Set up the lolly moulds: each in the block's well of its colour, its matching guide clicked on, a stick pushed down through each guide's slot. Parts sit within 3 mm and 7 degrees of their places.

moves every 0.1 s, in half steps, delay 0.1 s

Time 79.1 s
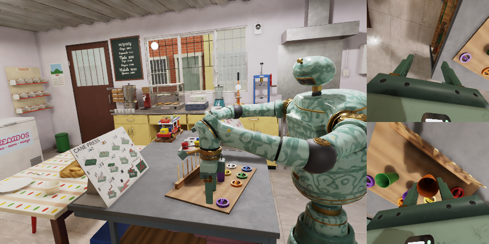C512 R525609526479598494473500596046e580562588 L518599411499600499525501597072e585560387

R572488566 L515518598
R547508543 L515518598
R519526519 L513520596
R506522504 L513522596502500498500
R502508502 L513520598
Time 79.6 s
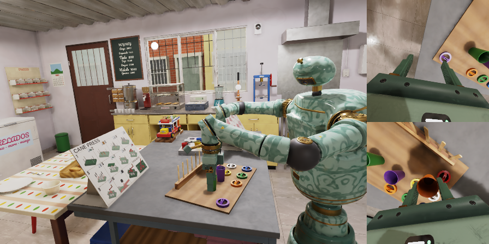C512 R539609540479598494473500596046e589562604 L522605438499600499525501597072e579561396

L515518598
L517518599e478514559
L515520596e480516563
L513520596e482512568
L513518594
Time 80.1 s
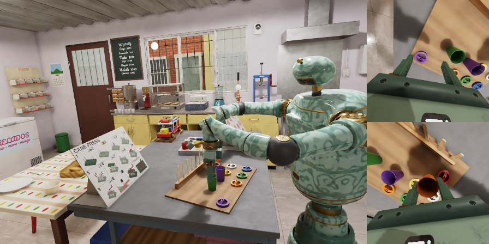C512 R539610540480598494473500596046e590562604 L525611466500600500525500597072e572564412

R502498500 L513516588
L512512564
L509508540
L503504518
hold
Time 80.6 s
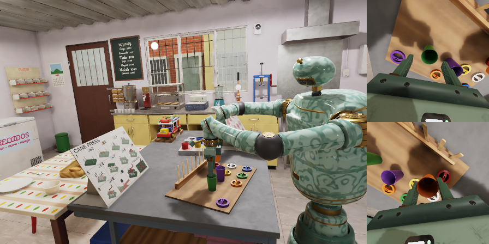C512 R539610540480598494473500596046e590562604 L528615486500600500525500597072e570565428

hold
hold
L500508500
L498520500
L500534498
L500542498500498500500
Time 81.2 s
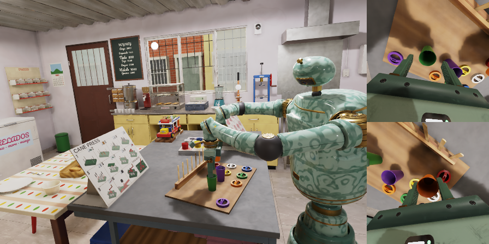C512 R540610540480598494473500596046e590562604 L527618487500600500525500597072e570567429

L500538500
L500528500
L502514500
hold
hold
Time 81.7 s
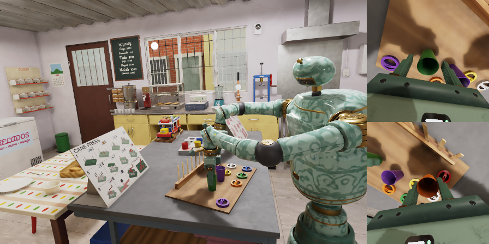C512 R539610540480598494473500596046e590562604 L527626486500600500525500597072e570572429

L500498498500500500472
hold
L500498500
hold
hold
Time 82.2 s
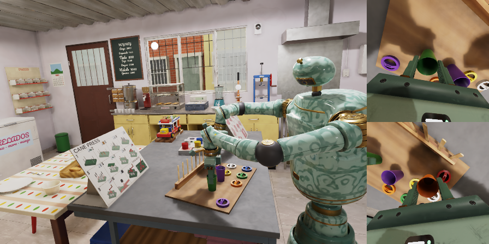C512 R539610540480598494473500596046e590562604 L527626486500600500524500597046e570572429

hold
R510492506 L502482500
R522482515 L504462496
R539466527 L518438485
R555456540 L533420471
R563448546 L541412461
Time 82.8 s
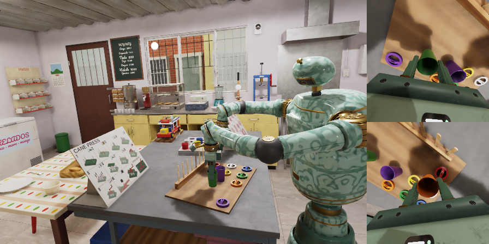C512 R544606543480598494473500596046e593560608 L528619485500600500525500597046e570567426

R567446546 L543410457
R565448546 L545412455
R559452544 L543418457e515446452
R545464533502500498500 L533438467
R529478519 L521460479
